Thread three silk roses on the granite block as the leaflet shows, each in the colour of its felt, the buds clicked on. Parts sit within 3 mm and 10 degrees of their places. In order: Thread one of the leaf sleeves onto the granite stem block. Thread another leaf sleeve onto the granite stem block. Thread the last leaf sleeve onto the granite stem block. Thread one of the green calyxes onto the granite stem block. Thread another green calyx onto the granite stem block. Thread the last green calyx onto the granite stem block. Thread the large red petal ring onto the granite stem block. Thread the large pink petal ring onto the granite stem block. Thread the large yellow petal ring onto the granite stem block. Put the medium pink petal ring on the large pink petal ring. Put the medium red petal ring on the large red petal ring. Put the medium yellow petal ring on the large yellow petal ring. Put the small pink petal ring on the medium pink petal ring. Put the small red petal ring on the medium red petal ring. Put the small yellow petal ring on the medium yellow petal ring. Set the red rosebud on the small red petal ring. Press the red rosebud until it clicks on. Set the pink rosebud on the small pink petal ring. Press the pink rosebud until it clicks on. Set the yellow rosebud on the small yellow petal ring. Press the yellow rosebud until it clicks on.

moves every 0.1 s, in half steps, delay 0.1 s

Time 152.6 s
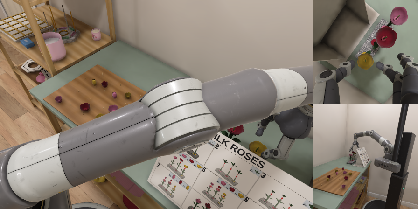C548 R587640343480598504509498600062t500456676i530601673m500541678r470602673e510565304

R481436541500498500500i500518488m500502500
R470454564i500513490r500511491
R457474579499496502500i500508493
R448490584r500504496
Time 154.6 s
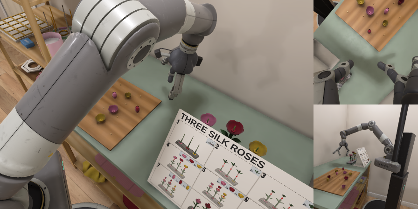C548 R516644407479598501498498600068t500453676i530624657m500545678r470625657e486541325

R410532521500498500500
R408532517500496500500
R407532511500496500500
R407532508e484490507
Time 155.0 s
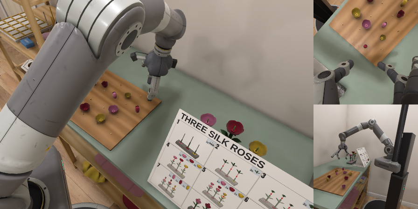C548 R495652411479598500496499600068t500453676i530624657m500545678r470625657e480538328

R408534504502498501500
R409536500502496501500
R409536497500496500500
R413536492500496500500
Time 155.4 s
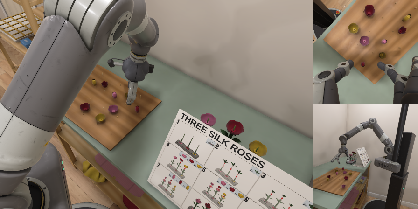C548 R474660412479598500494498600068t500453676i530624657m500545678r470625657e476536331

R424536488
R444532489
R462528492500498500500
R481518495
